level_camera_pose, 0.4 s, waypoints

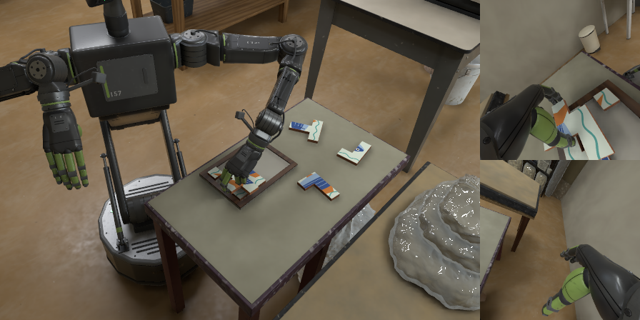R -354 691 651, 0 100 0, 32 0 -95, 96, tips 15 -12 123, 21 106 124, 4 106 125, -13 107 122, -28 104 102. L 13 948 833, -3 100 -1, 73 3 69, 73, tips 15 0 125, 24 -87 126, 7 -88 125, -10 -42 56, -22 -42 51. Base. Camera 1006, 2 71 70, 100 -3 0
R411673413500600500532500405096t500500500i500500500m500500500r500500500l500500500 L503737458497600499573503569073t500500500i500500500m500500500r500500500l500500500 B500500500

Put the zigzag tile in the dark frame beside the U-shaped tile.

L498739472496600499571504570058t501469499i499517499m500515498r500500501
